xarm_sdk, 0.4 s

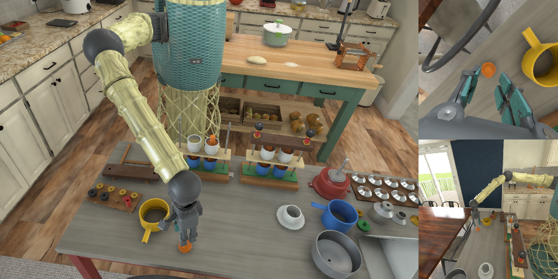R 958 -144 939, 0 1 -100, -97 -24 0, 40. Camera 1343 -193 1674, -73 19 -66, 19 98 7
arm.set_servo_cartesian([958.4, -144.0, 939.1, -179.9, 0.4, -76.3])
arm.set_gripper_position(306)

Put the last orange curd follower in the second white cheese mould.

arm.set_servo_cartesian([958.4, -143.6, 893.4, -179.9, 0.3, -76.4])
